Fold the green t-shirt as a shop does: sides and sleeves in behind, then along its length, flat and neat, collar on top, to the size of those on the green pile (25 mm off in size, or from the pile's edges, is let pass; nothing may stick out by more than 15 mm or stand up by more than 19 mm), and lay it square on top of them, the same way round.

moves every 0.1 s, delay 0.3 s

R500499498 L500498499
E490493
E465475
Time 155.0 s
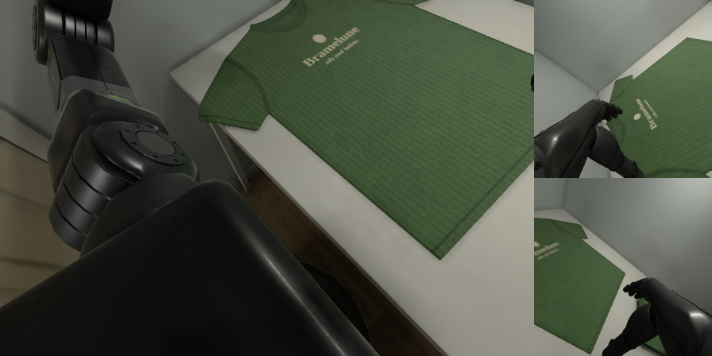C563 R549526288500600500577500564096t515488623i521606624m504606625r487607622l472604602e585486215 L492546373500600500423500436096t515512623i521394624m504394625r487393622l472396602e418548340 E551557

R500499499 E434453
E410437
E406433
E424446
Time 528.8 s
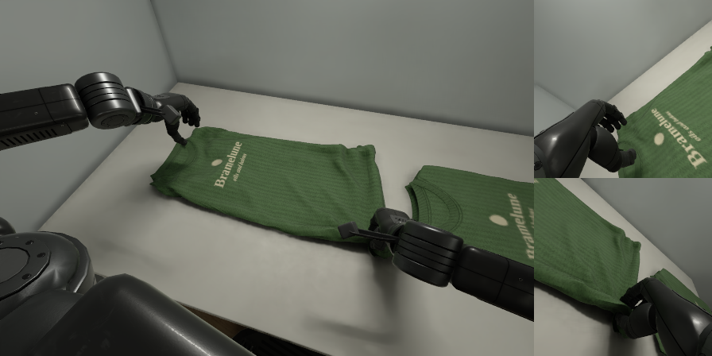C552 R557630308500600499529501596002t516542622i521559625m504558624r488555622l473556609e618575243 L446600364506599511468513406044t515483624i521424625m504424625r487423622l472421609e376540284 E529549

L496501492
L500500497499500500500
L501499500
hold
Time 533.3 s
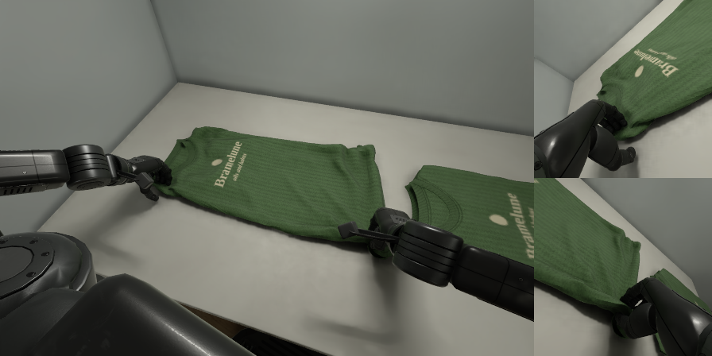C552 R557629308500600499529501596002t516542622i521559625m504558624r488555622l473556609e618575244 L425631348499600499471499404039t515480624i521427625m504426625r487425622l472423609e374538277 E529549

Lm501499501
Li501498501
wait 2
Lt500495500i500504500m500504500r500505500l500504500
hold
Lm499504500r500505500l500504500
L501502498t500495499i500504499r500506500l500507500
Lt500499500i500502500r500501500l500502500
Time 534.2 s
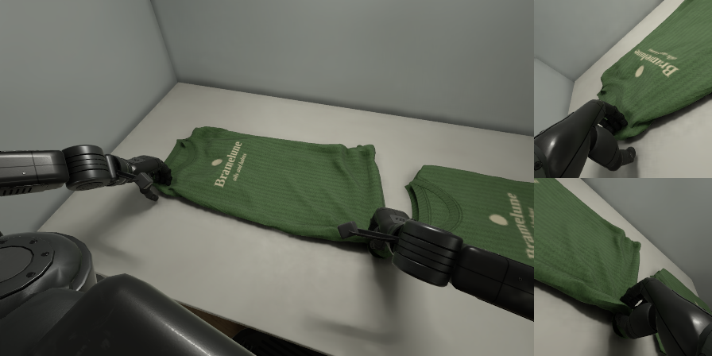C552 R557629308500600499529501596002t516542622i521559625m504558624r488555622l473556609e618575244 L425631348500600499471499404035t515478624i521428625m505428625r487427622l472425609e374538277 E529549

L500503498t500494499i500503500m500502500r500504500l500505500
Lt500502501i500500501m501500500r500498500l500498500
hold
Lt500499500i500504500m500503500r500502500l500501500
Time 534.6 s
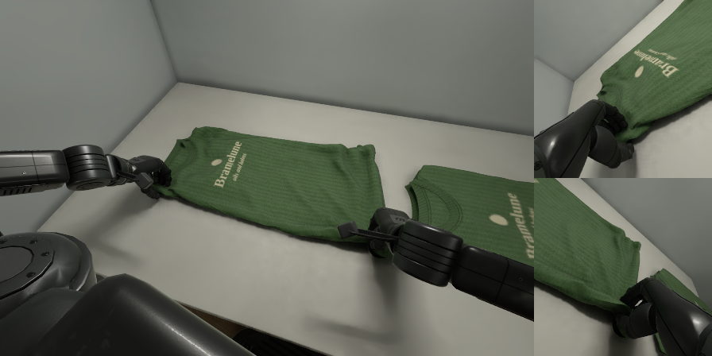C552 R557629308500600499529501596002t516542622i521559625m504558624r488555622l473556609e618575244 L425631348500600499471499404028t515474624i521431625m504431625r487432622l472430609e374538277 E529549

Lt500494499i500503500m500502500r500505500l500505500
Lt500497500i500502500r500502500l500502500
Lt500497500i500502500r500504500l500504500
Lt501488497i500507498m500503499r500503500l500504500
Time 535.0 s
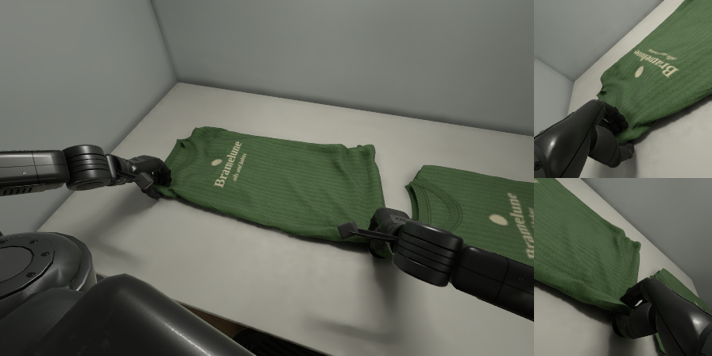C552 R557629308500600499529501596002t516542622i521559625m504558624r488555622l473556609e618575244 L425631348500600499471499404024t515472624i521433625m504433625r487434622l472432609e374538277 E529549

Lt502479493i499512497m500506498r500504500
Lm500506498
Lt501492497i500506499m500503500r500502500l501502500
L500502499t501491496i500507498m500504499r500502500
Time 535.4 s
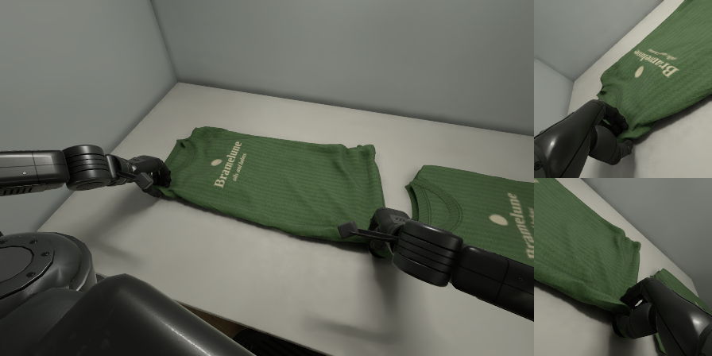C552 R557629308500600499529501596002t516542622i521559625m504558624r488555622l473556609e618575244 L425631347500600499471499404008t516461622i521439624m504437624r487438622l472436609e374538277 E529549

L500503499t501489495i500509497r500503500l500502500
Lt501488495m500504499l500502500
hold
Lr500501500
Lt501490496i500508498r500502500l500501500
Lt500492498i500507499l500501500
Lt500494498i500506499m500502500
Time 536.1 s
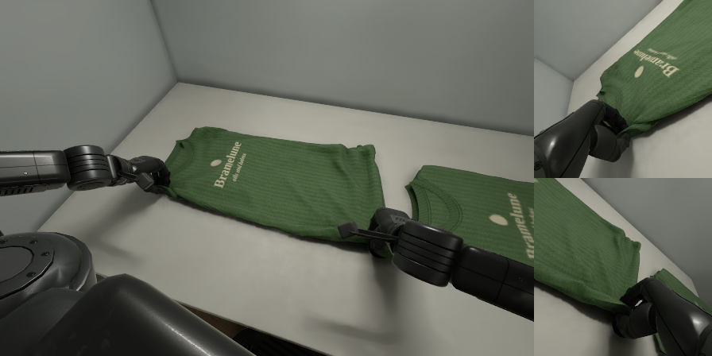C552 R557629308500600499529501596002t516542622i521559625m504558624r488555622l473556609e618575244 L425631348500600499471499404001t517457621i521441624m504441624r487443622l472440609e374538278 E529549

Lt501488495i499509497m500504499l500501500
Lt501485494i499511497m500505499r500502500l500502500
hold
L500503498
L500503498t501483493i500512496m500506498r500502499l500501500
Ll500502500
hold
Li499513495
Lr500502500
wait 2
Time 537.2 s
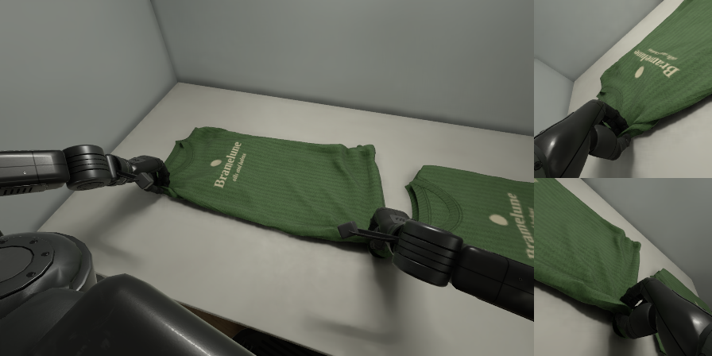C552 R557629308500600499529501596002t516542622i521559625m504558624r488555622l473556609e618575244 L425631348500600499471499404001t517457622i521441625m504442624r487446622l472445609e374538277 E529549

Lt501482492m501506498
hold
L500502499
R501497500 L500500499
R501495500 L499497499
R501492501 L499493499i499514495
R502489501 L498488500500501500500l500501500
R502485502501500500500 L498483502
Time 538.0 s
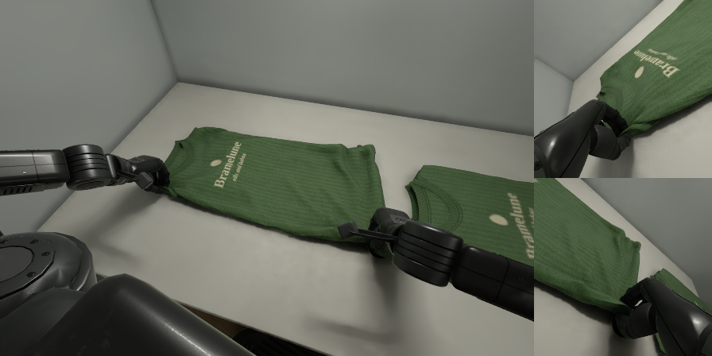C552 R557629308500600499529501596002t516542622i521559625m504558624r488555622l473556609e618575244 L425631347499600499471498404000t517457622i521441625m505443625r487446622l472445609e374538277 E529549

R503482503 L498479503m500506497
R503480504501500500500 L498478504501500500500
R503479505502500500500 L498477505502500499500
R503478507503500499500e501487504 L498477507503500499500
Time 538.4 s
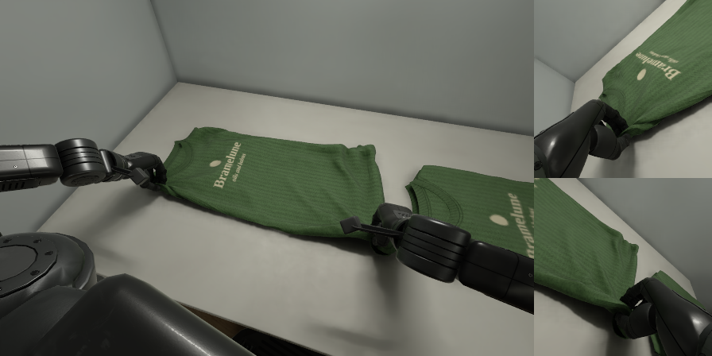C552 R557624309500600500529500596002t516542622i521559625m504558624r488555622l473556609e619572244 L424626348500600498470498405000t517457622i521441625m505443625r487446622l472445609e374534274 E529549

R504476510503500499500e501485505 L500476510503500499500
R505475512503500499500e500485506 L501476512503500499500
R506476512502500500500 L501477513503500499500
R506475513503500499500 L501477514503500500500
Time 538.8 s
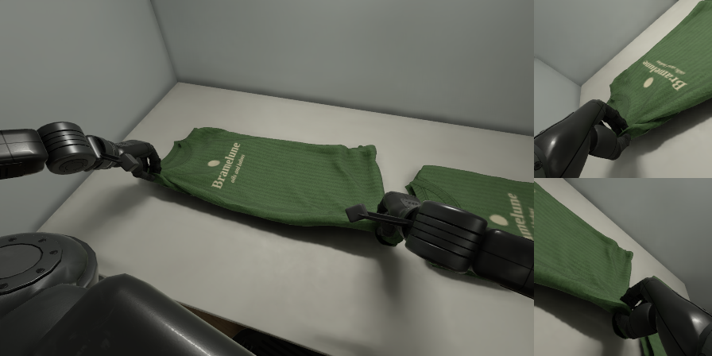C552 R558616311501600503529497596002t516542622i521559625m504558624r488555622l473556609e619568246 L423617350501600501470502405000t517457622i521441625m504443625r487447622l472445609e374531272 E529549

R506476514503500499500 L502477514503500500500
R505477515503500499500 L504477514503500499500
R505477515503500499500 L505478514503500499500e499504501
R506477516504500499500 L505479515504500499500
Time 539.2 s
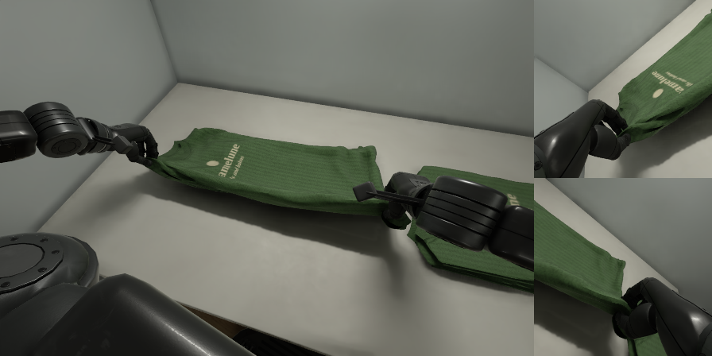C552 R560606317502600507529493596002t516542622i521559625m504559624r488555622l473556609e620563247 L423608356501600505470506405000t517457622i521441625m504443625r487447622l472445609e374529271 E529549

R507478517504501499500 L505479516504500499500
R507478518504500499500 L505479517504500499500
R507479518504500499500e498487506 L506480517503500499500
R506481517 L506483516503500499500
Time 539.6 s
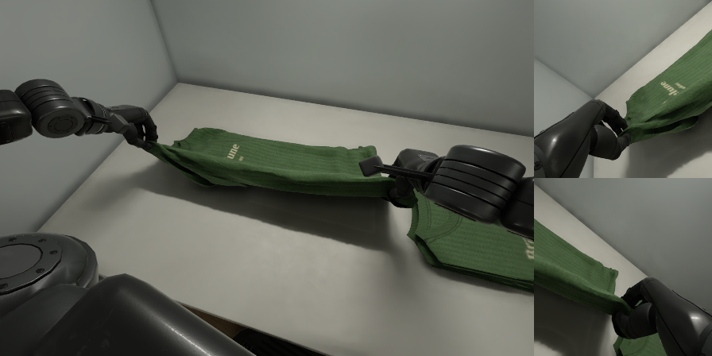C552 R562597323504599511529488595002t516542622i521559625m504559624r488555622l473556609e619559250 L425600362503599510470511405000t517457622i521441625m504443625r487447622l472445609e374531272 E529549

R505485514502500500500 L505485514
R504489511502500500500 L503489510502499500500
R504492507 L503492507502500500500
R503495503 L502495503
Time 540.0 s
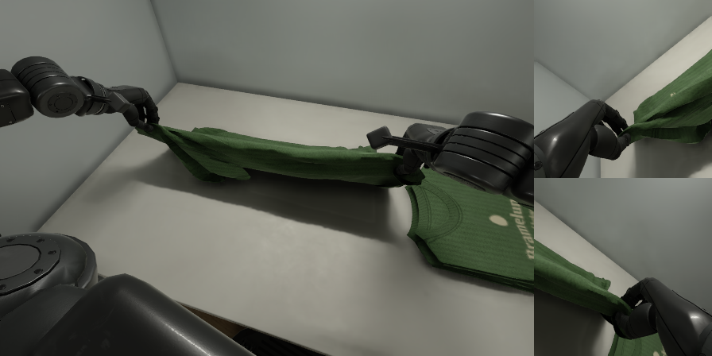C552 R564589331505599515529484594002t516542622i521559625m504559624r488555622l473556609e618554252 L427592369504599514470515406000t517457622i521441625m504443625r487447622l472445609e375533276 E529549

R502497501501500500500
hold
Lt501482492
hold
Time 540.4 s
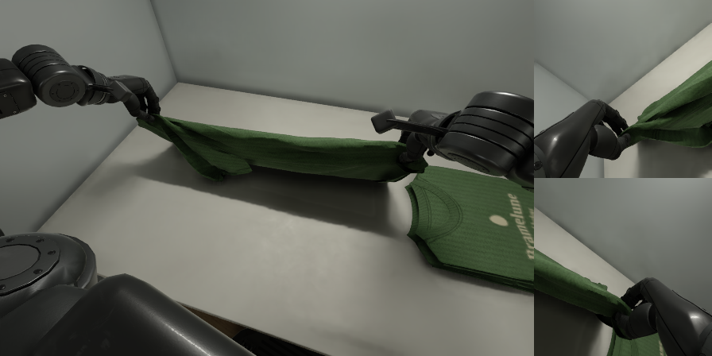C552 R565586334505599516529483594002t516542622i521559625m504559624r488555622l473556609e618554252 L427590372505599516471517406000t517457622i521441625m504443625r487447622l472445609e375533277 E529549

hold
hold
R503500498
hold
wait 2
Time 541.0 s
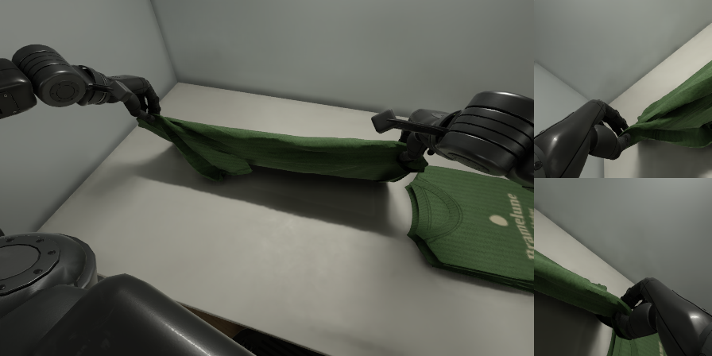C552 R566586334505598517529482594002t516542622i521559625m504559624r488555622l473556609e618554252 L427590372505599516471517406000t517457622i521441625m504443625r487447622l472445609e375533277 E529549

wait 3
R501498500 L501498500
R502496502501500500500 L501496502
R503492506502500499500 L502493505501500499500
R504488510503500499500 L504489508503500499500
R505485513504500499500 L505486511504500499500
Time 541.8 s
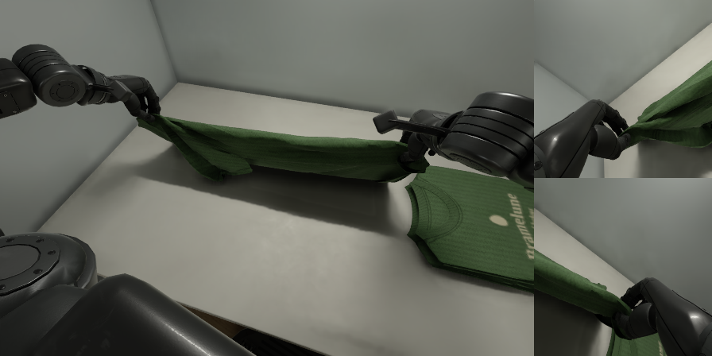C552 R566586334505598517529482594002t516542622i521559625m504559624r488555622l473556609e618554252 L427590372505599516471517406000t517457622i521441625m504443625r487447622l472445609e375533277 E529549

R506482517505500499500i499486495 L505483514505499499500
R506479521506500498500 L506481517505499498500
R507477523506500498500 L507480519506500498500
R508478523506500498500m501494498r500498499 L507481519506500498500
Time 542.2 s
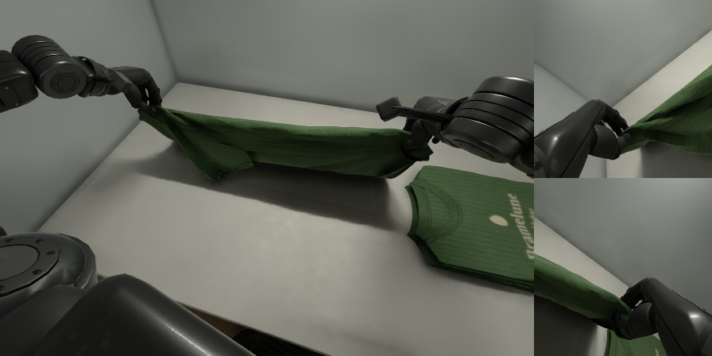C552 R568581340507597522528477593002t516542622i521559625m504559624r488555622l473556609e617552254 L429585377506598520471521407000t517457622i521441625m504443625r487447622l472445609e375535279 E529549

R507480523506500498500e494490508 L507482519506500498500
R507481522507500498500 L507483519505500498500
R507481522507500498500t502518492 L507484519505500499500
R507482523507500498500 L507484519506499499500
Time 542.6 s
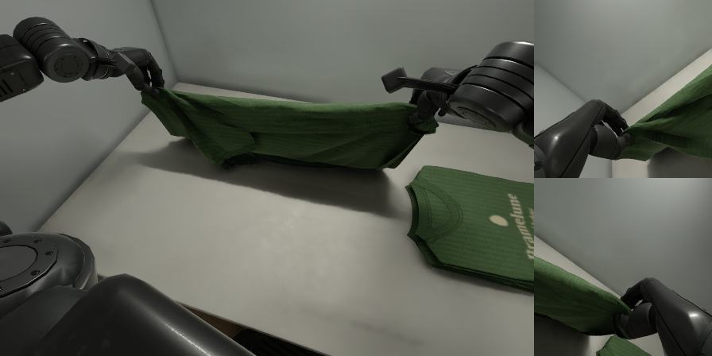C552 R570572350509595530528469591002t516542622i521559625m504559625r487554622l473556609e614549257 L431578385509596528472529409000t517457622i521441625m504443625r487447622l472445609e376538284 E529549

R508483523507500498500 L507485520506499498500
R508483523507500498500 L507486520505500498500
R507484522507500498500 L507486520505500499500
R507485522507500498500 L507487520505500499500
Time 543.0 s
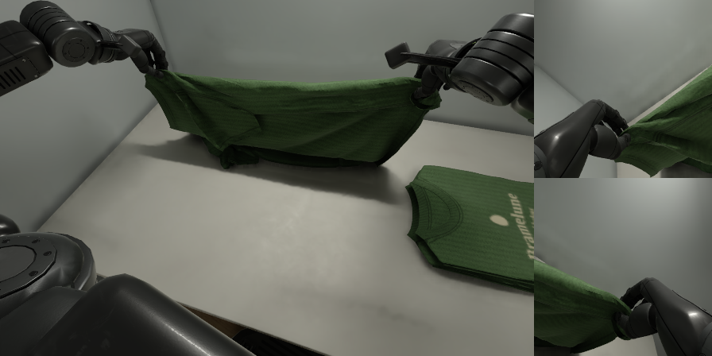C552 R573565360512592538527460588002t516542622i521559625m504559625r487554622l473556609e612546260 L434572394511593535473536411000t517457622i521441625m504443625r487447622l472445609e378541290 E529549

R507486522507500498500e491496509 L507488520505500499500
R508487522507501498500e491496508 L507489520505500499500
R506488519507500498500m500493497e492497507 L506490517504500499500
R506491515506500499500 L505491514504500499500
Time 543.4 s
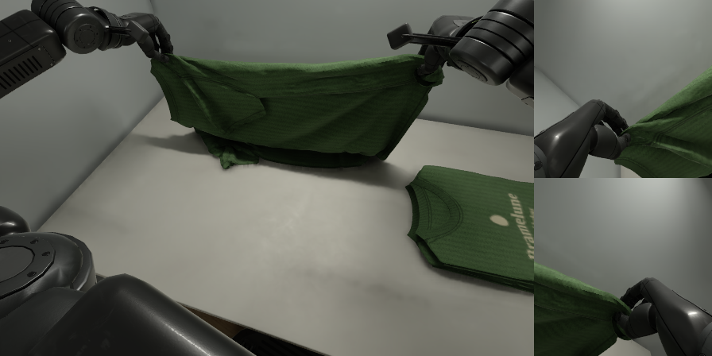C552 R576559370515587546525451584001t516542622i521559625m504559625r487554622l473556609e608545263 L437567403513591540474542413000t517457622i521441625m504443625r487447622l472445609e382545297 E529549

R504493511504500499500 L504493510503500499500
R503495507503500499500l500499500 L503495507
R502496503 L502497503502500500500
hold
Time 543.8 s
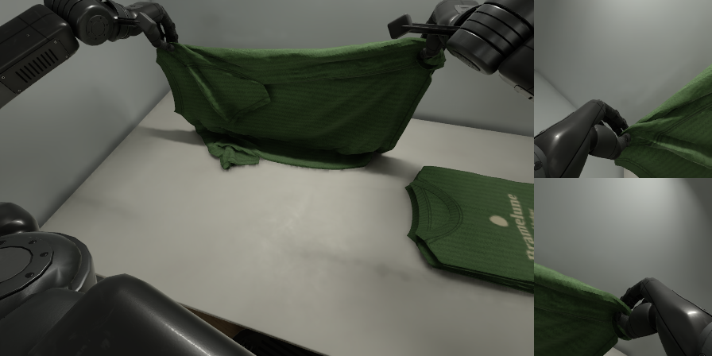C552 R578556377516584552524445580001t516543622i521559625m504559625r487554622l473556609e606545265 L439564410514588545474547415000t517457622i521441625m504443625r487447622l472445609e385548302 E529549

hold
hold
hold
hold
